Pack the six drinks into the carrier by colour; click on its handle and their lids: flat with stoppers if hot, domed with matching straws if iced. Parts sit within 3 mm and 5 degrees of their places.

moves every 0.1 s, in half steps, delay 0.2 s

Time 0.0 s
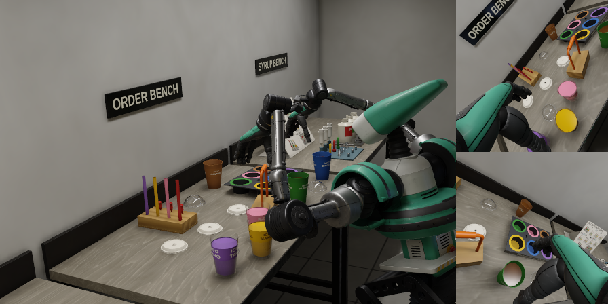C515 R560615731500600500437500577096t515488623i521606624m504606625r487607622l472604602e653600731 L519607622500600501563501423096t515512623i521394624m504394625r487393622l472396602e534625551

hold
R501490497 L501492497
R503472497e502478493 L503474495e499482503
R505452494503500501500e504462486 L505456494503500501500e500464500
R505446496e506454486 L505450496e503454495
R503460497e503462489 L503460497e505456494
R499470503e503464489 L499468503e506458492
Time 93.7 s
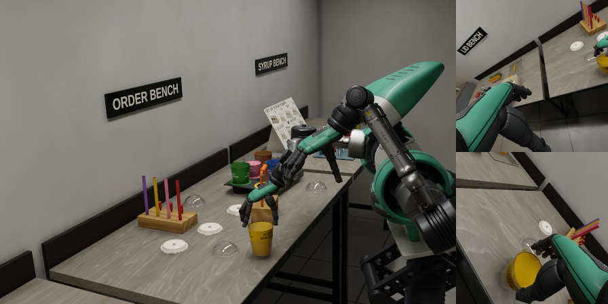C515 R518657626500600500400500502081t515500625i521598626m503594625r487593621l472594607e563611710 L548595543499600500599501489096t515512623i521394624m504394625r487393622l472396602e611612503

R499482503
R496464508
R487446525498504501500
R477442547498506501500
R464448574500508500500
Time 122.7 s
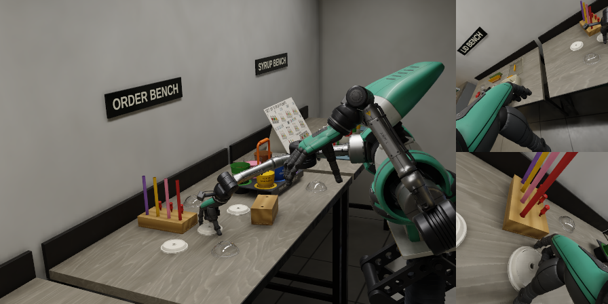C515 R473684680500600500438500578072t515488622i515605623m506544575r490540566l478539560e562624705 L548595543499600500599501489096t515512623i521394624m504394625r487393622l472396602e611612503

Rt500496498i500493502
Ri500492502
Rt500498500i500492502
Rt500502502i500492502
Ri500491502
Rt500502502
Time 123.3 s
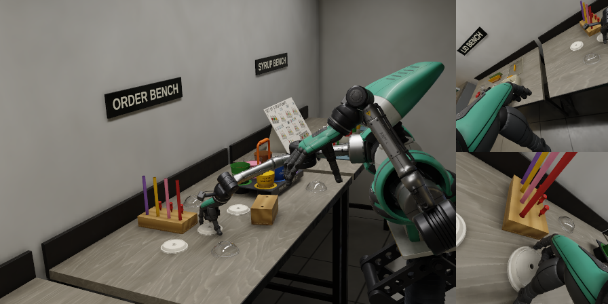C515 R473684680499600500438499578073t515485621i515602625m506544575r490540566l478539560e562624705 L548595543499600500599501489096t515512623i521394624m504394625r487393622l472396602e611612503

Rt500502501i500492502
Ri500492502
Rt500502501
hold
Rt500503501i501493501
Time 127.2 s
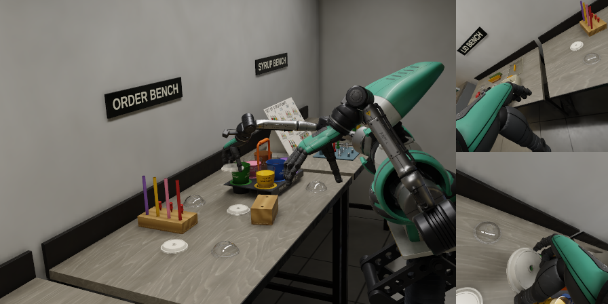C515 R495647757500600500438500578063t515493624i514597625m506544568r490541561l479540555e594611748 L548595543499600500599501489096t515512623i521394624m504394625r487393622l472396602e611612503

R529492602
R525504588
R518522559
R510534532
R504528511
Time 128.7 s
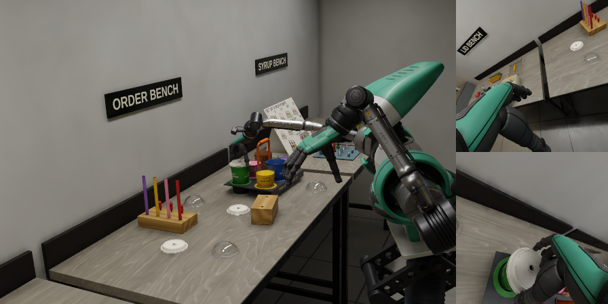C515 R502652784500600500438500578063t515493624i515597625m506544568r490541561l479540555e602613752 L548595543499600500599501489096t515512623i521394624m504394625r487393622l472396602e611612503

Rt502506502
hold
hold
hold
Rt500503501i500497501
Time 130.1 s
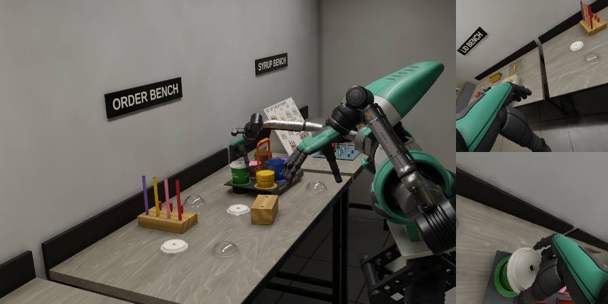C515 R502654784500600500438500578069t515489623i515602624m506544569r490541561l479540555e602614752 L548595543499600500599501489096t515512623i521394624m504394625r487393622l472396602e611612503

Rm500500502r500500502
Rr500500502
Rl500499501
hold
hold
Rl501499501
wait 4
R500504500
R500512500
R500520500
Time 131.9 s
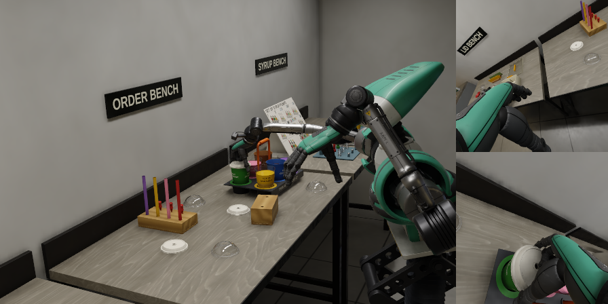C515 R502658784500600500438499578073t515487623i515606623m506544574r490540566l479539560e603615752 L549595543499600500599501489096t515512623i521394624m504394625r487393622l472396602e611612503

R501542502i500499500m500499500
R501548502
R501552502
Rt500502501
R494508506497500499500t500507502i500497501
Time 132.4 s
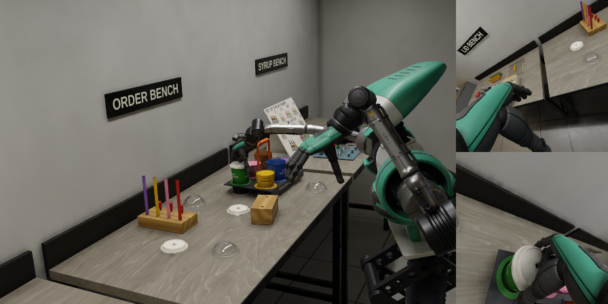C515 R502658784497600503438496578073t515486622i515605623m506544574r490540566l479539560e603616753 L549595542499600501599501489096t515512623i521394624m504394625r487393622l472396602e611612503

R494508506497500499500t500508502
Rt500509503m500498501
Rt501511504 L499498503
Rt501514505i500499501
R499510504t501513504i500498501
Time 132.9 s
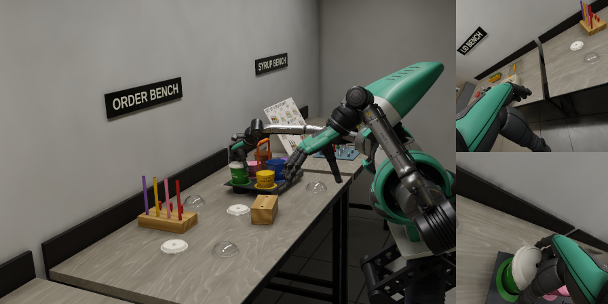C515 R501658784497600503438496578074t514484621i515603624m506543574r490540566l479539560e603616753 L548595543500600500599500489096t515512623i521394624m504394625r487393622l472396602e611612503

R499508504
R501506502t500513503m500500501
R503504501i500495502
Rt500512503i500494502
R501500502t500506501i501496501
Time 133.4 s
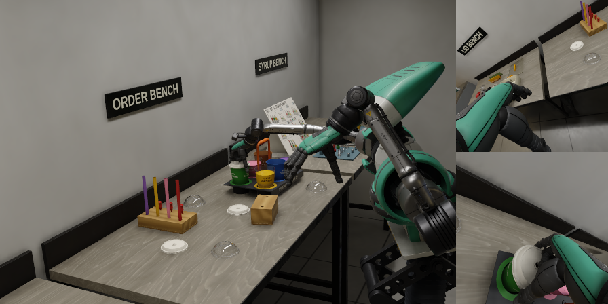C515 R501658784497600502438497578068t515491624i515606624m506543575r490540566l479539560e603616753 L548595543499600500599501489096t515512623i521394624m504394625r487393622l472396602e611612503

R501482502t500505501m500501500
R499462498t500505501
R497442484500498500500t500502501
R497434463500496500500t499500500
R494448433500492500500t500497499i500505498
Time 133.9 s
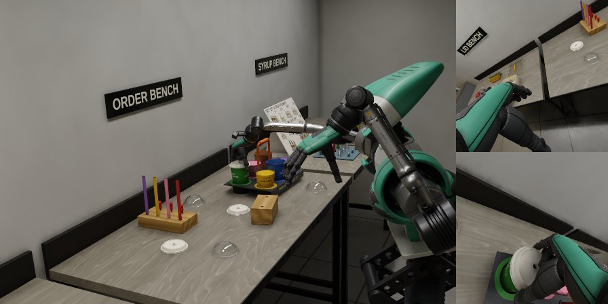C515 R502655784497600502438497578064t516494625i516601625m506543575r490540566l479539560e603615753 L548595544499600500599501489096t515512623i521394624m504394625r487393622l472396602e611612503

R491472404499490498500t500494499i500507498
R488494388499490498500t500494499
R487502385499490498500t500496499
R489506384497488499500
R489508384497488499500
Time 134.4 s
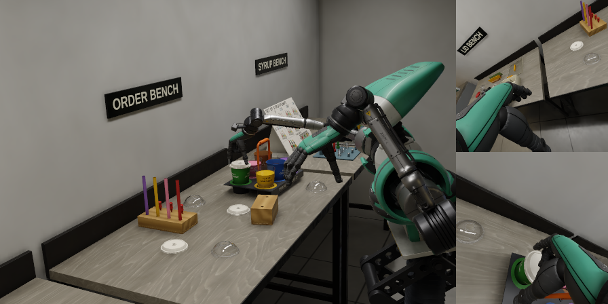C515 R500644763497600502432497574070t515489623i516604624m506544575r490541566l479539560e602612752 L548595543499600500599501489096t515512623i521394624m504394625r487393622l472396602e611612503

R490510386499488498500e475494487
R488512387499488498500
R488512387499488498500
R490514386497488499500
R490514386497488499500
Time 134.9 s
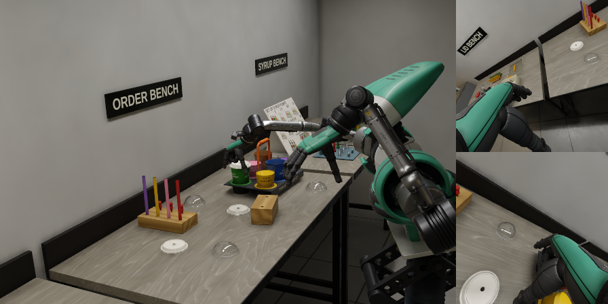C515 R497647735498600502425498566071t515488623i516605624m506544575r490541566l479539560e595612748 L548595543499600500599501489096t515512623i521394624m504394625r487393622l472396602e611612503

R490514386500488500500
R490516386500488500500
R488516387500490500500
R488518387499490498500
R490518386499488498500
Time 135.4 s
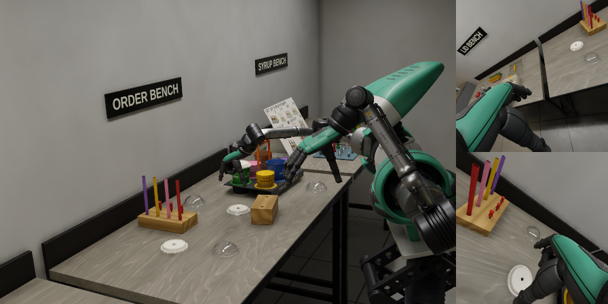C515 R495651706498600501419498558071t515488623i516605624m506544575r490541566l479539560e584613740 L548595543499600500599501489096t515512623i521394624m504394625r487393622l472396602e611612503

R490520388497488499500
R490520388498488501500
R488520388500488500500
R488520387500488500500
R488524388500488500500
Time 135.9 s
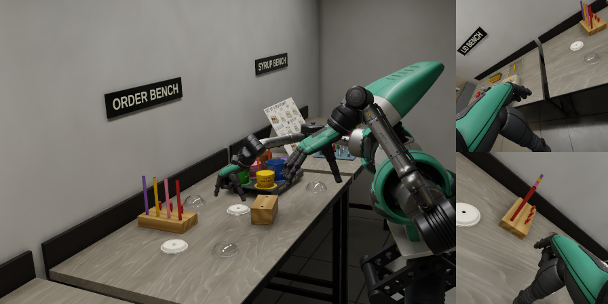C515 R492655680500600500414499551071t515488623i516605624m506544575r490541566l479539560e574614729 L548595543499600500599501489096t515512623i521394624m504394625r487393622l472396602e611612503

R490526388500490500500
R491530390500490500500
R490532392498488501500
R491538404498488501500
R494542420500490500500
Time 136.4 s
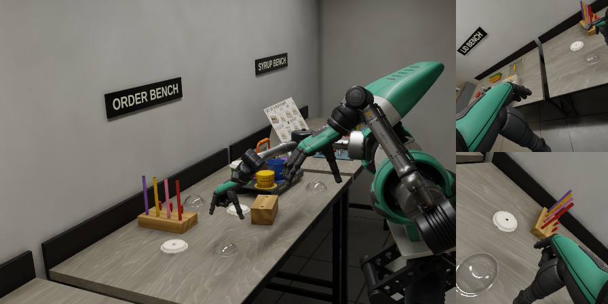C515 R490661652500600501410500543071t515488623i516605624m506544575r490541566l479539560e563616710 L548595543499600500599501489096t515512623i521394624m504394625r487393622l472396602e611612503

R496546447
R497546471
R500530492
R500512500498500501500
hold
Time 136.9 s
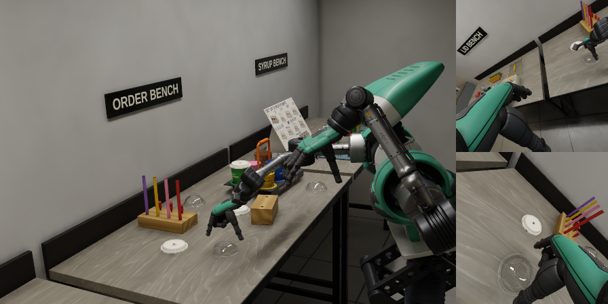C515 R488672634501600501407500536071t515488623i516605624m506544575r490540566l479539560e560620696 L548595543499600500599501489096t515512623i521394624m504394625r487393622l472396602e611612503

hold
hold
R504510499
R506522500
R504530501
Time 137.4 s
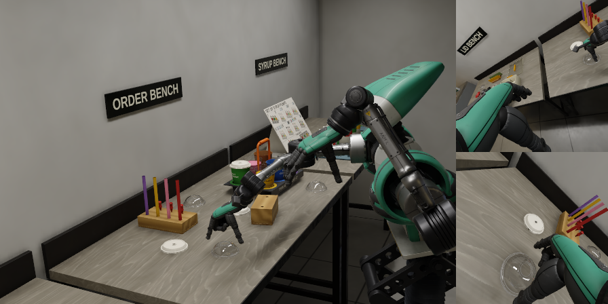C515 R488674634500600500407500536071t515488623i516605624m506544575r490541566l479539560e560621696 L548595543499600500599501489096t515512623i521394624m504394625r487393622l472396602e611612503

R501530502
R500530500
R502528499
R502522499
R500518500
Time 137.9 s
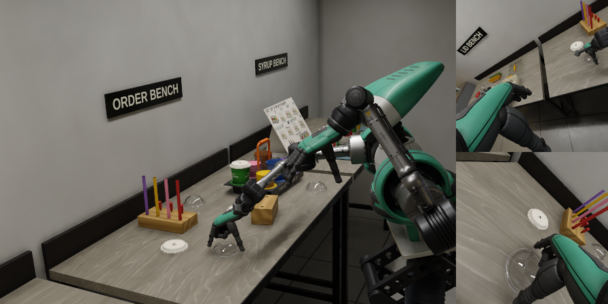C515 R489682634500600500407500536071t515488623i516605624m506544575r490541566l479539560e560625696 L548595543499600500599501489096t515512623i521394624m504394625r487393622l472396602e611612503

hold
hold
Ri499501500
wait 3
Rt500505501i500495501
hold
Ri500495501
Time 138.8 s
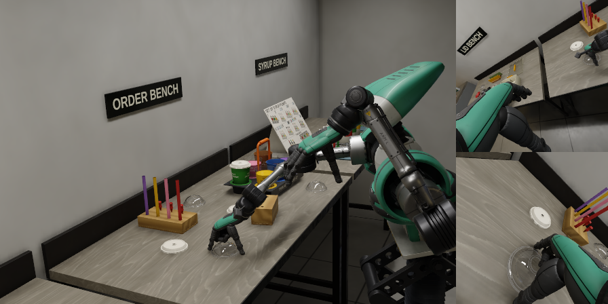C515 R489684634500600500407500536072t515487623i515605624m506544574r490541566l479539560e560625696 L548595543499600500599501489096t515512623i521394624m504394625r487393622l472396602e611612503

Rt500508501i500501500
Rt500508501
Rt500504501i500501500
Rt500506502i500496501m500500498r500500499l500501499
R501506502m500500497r500500497l500500498
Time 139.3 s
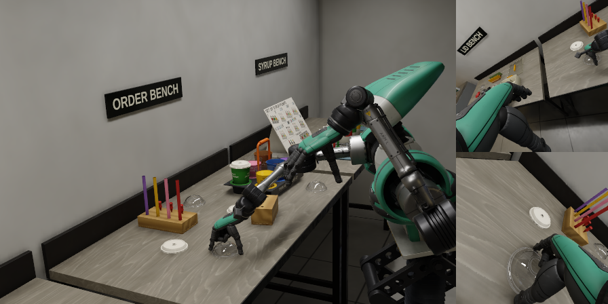C515 R489683634500600500407500536065t515493624i515602625m506544575r490541566l479539560e560625696 L548595543499600500599501489096t515512623i521394624m504394625r487393622l472396602e611612503

Rt500506501i500495501m500500497l500500497
Rm500500497r500500497l500500497
hold
Rt500507501i500495502m500500497r500501498l500501498
hold
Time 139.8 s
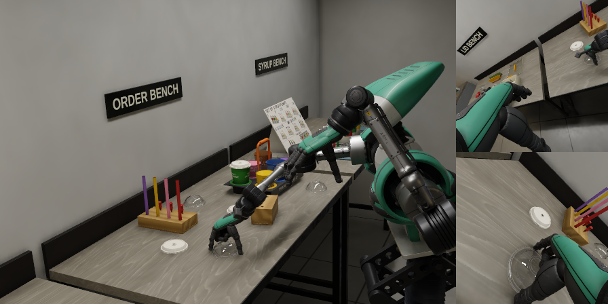C515 R489683634500600500407500536064t515494624i515601625m506544571r490540562l479539556e560625696 L548595543499600500599501489096t515512623i521394624m504394625r487393622l472396602e611612503

R501502502
R501488504
R503470510
R508452527500504500500
R515446550500508500500
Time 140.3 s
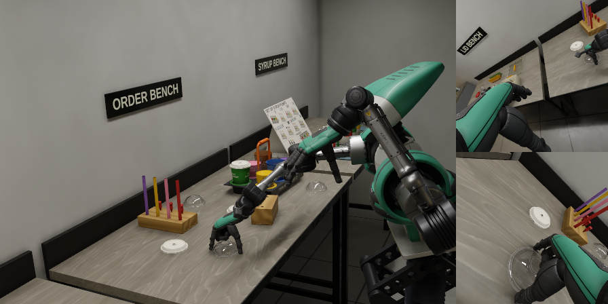C515 R489681635500600500407500536062t515496624i515601625m506544568r490541561l479540555e560624697 L548596543500600500599500489096t515512623i521394624m504394625r487393622l472396602e611612503

R524448572500510500500
R530452589500510500500
R531456599500512500500
R532458603499512498500
R534462604501512497500
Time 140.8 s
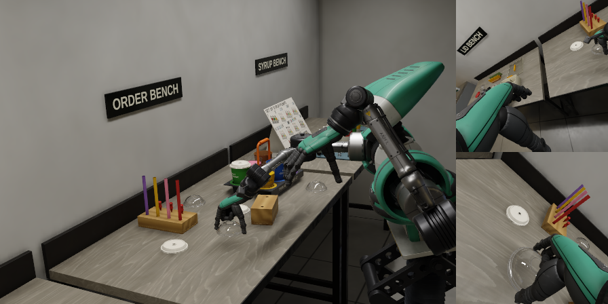C515 R494670650500600500410500543061t515496624i515600625m506544568r490541561l479540555e563619710 L548595543499600500599501489096t515512623i521394624m504394625r487393622l472396602e611612503

R535464606501512497500
R533466607500512500500
R533468607500512500500
R535470606499512498500
R535470606501512497500
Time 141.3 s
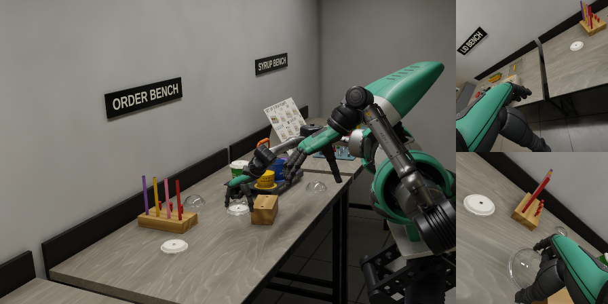C515 R502661677499600500415500552060t515497625i515600626m506544568r490541561l479540555e575615730 L548595543499600500599501489096t515512623i521394624m504394625r487393622l472396602e611612503

R533470607502512499500
R533472607502512499500
R533474607499512498500
R533474607499512498500
R535474606500512500500
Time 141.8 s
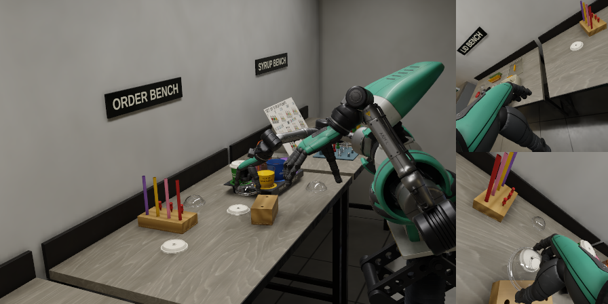C515 R511653706500600500421500562060t515497625i515600626m506544568r490541561l479540555e595613748 L548595543499600500599501489096t515512623i521394624m504394625r487393622l472396602e611612503

R536474608500512500500
R534476609500512500500
R534476609502512499500
R533480607502512499500
R534482609500512500500
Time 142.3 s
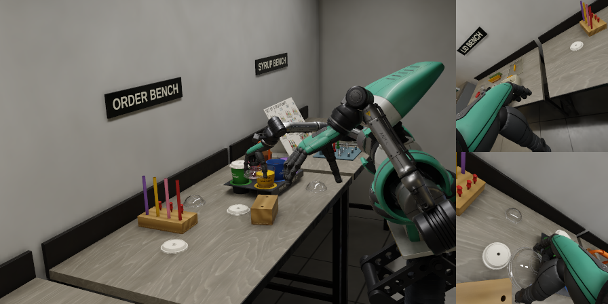C515 R520647733500600500428500569060t515497625i515600626m506544568r490541561l479540555e613613756 L548595543499600500599501489096t515512623i521394624m504394625r487393622l472396602e611612503

R535486606500512500500
R535490606500512500500
R531500595502512499500
R525510580502510499500
R517524553
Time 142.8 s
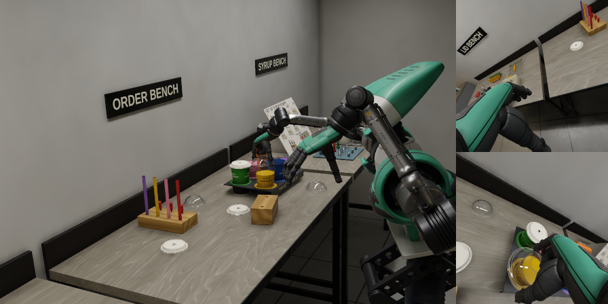C515 R527643758500600500435500576060t515497625i515600626m506544568r490541561l479540555e624614758 L548595543499600500599501489096t515512623i521394624m504394625r487393622l472396602e611612503

R509532529500502500500
R505526509
hold
R500500500
hold
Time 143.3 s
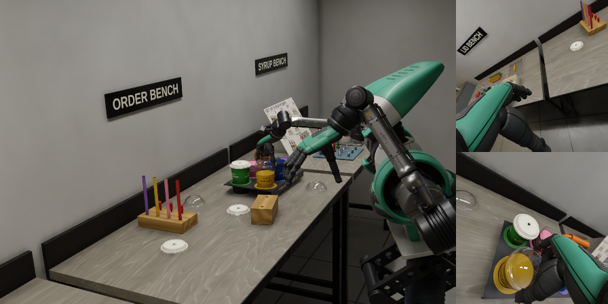C515 R530649767500600500437500578060t515497625i515600625m506544568r490541561l479540555e630615759 L548595543499600500599501489096t515512623i521394624m504394625r487393622l472396602e611612503

hold
R497504499
R495510497
R495514497
R497514499
R500512500
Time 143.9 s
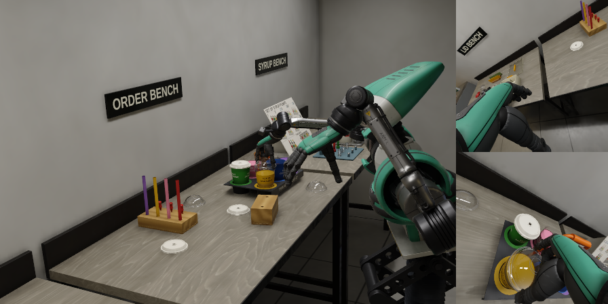C515 R529651767500600500437500578062t515496624i515601625m506544568r490541561l479540555e630615759 L548595543499600500599501489096t515512623i521394624m504394625r487393622l472396602e611612503

R500510500
R500506500
hold
hold
hold
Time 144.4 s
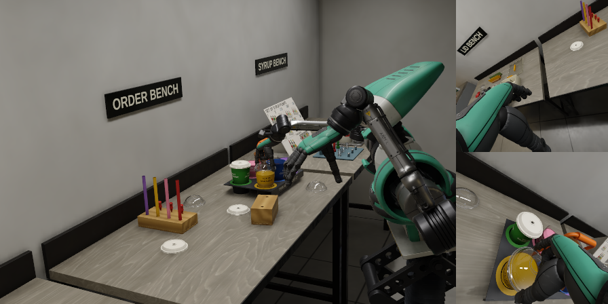C515 R529653767500600500437500578062t515496624i515601625m506544568r490541561l479540555e630615759 L548595543499600500599501489096t515512623i521394624m504394625r487393622l472396602e611612503

Rt500502501i500497501
Rt500501500i500499500
Rt500499500i500501500
Rt500499500i500502499
Rt500498500i500503499
Rt500498500i500504499
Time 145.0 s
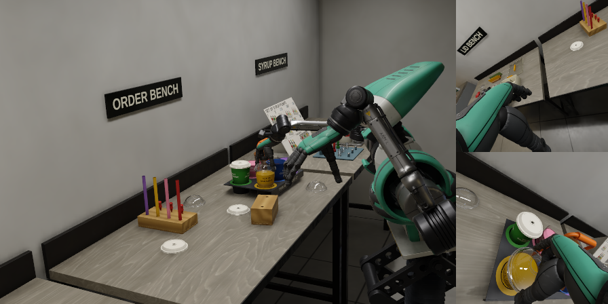C515 R529653767500600500437500578063t515494624i515601625m506544568r490541561l479540555e630615759 L548595543499600500599501489096t515512623i521394624m504394625r487393622l472396602e611612503

Rt500495499i500505499m500500502r500500502l500500502
Ri500505499m500500504r500499503
Ri500502499m500500505
Rr500499503l500500502
hold
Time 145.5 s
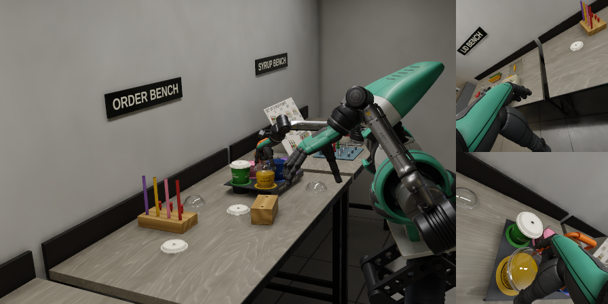C515 R529653767500600500437500578070t515489623i515605624m506544570r490541562l478540556e630615759 L548595543499600500599501489096t515512623i521394624m504394625r487393622l472396602e611612503

Rm500500501
Rl501499502
Rr500500501
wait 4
R500502500
R500510500
R500516500
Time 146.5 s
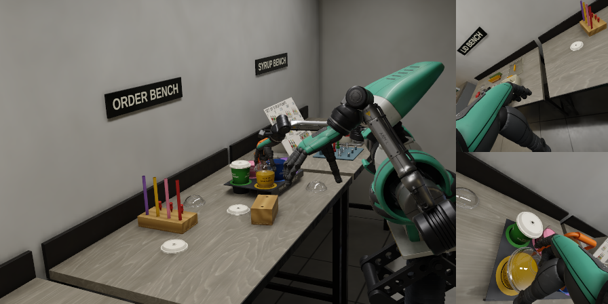C515 R529653767500600500437500578072t515488623i515606623m506544574r491540566l479539560e630615759 L548595543499600500599501489096t515512623i521394624m504394625r487393622l472396602e611612503

R502522499
R502530499
R502536499
R502542499
R501546497
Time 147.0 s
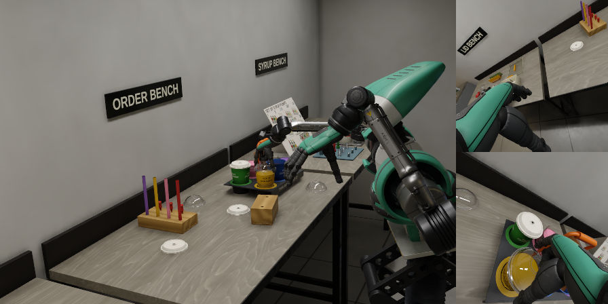C515 R529654767498600501437498578072t515488623i515606623m506544571r491540566l479539560e630615759 L549595543499600500599501489096t515512623i521394624m504394625r487393622l472396602e611612503

R503548497m500500504
hold
Rm500499506
Rm500498507
Rm500498508
Rm500498509
Rm500498509
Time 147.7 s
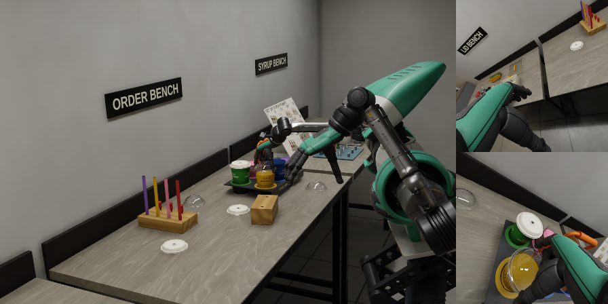C515 R529654768497600503437496578072t515488623i515606623m507545570r491540566l479539560e630615759 L549596543499600500599501489096t515512623i521394624m504394625r487393622l472396602e611612503

Rm500498509
Rm499498509
Rm499498510
Rm499499511
Rm500499511
Rm500499511
hold
Rm500500509
hold
hold
hold
Rm499501508
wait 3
Rm500502507
hold
hold
Rm500502507
Rm499502506
hold
hold
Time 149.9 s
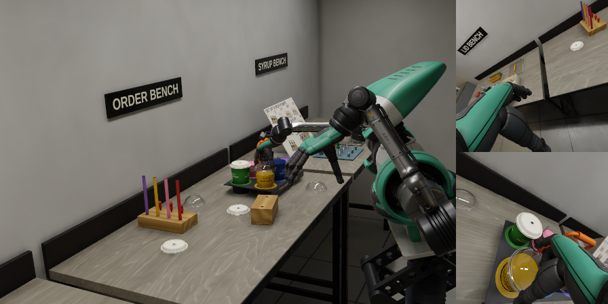C515 R529654767497600503438496578072t515488623i515606623m506543573r491540566l479539560e630615759 L549595542499600501599501489096t515512623i521394624m504394625r487393622l472396602e611612503

Rm500500507
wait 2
Rm500500508
hold
R502536499
R502514499
R500486500m499499507
R500454500
R490430486m500500501
R476428462m500500496e456482499
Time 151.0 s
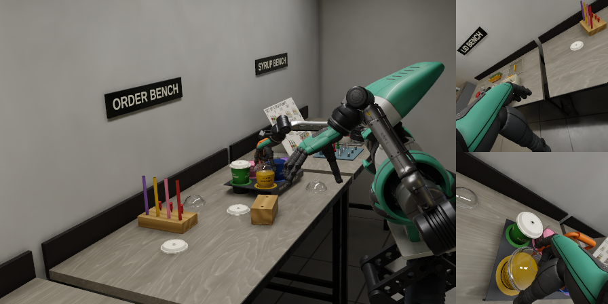C515 R529652767500600501437499578071t515488623i515606623m506543580r491540566l479539560e630615759 L548595543499600500599501490096t515512623i521394624m504394625r487393622l472396602e611612503

R457460436
R443498423m500501495
R439536416
R439546416
R443550417
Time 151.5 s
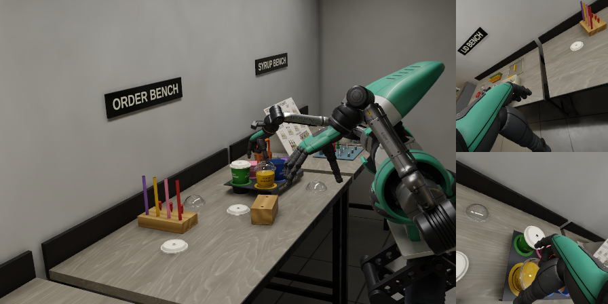C515 R519643752500600500437500578072t515488623i515606623m506543575r491540566l479539560e615613757 L548595543499600500599501489096t515512623i521394624m504394625r487393622l472396602e611612503

R444552419
R444558421e430506471
R447566424
R455568436
R465570448
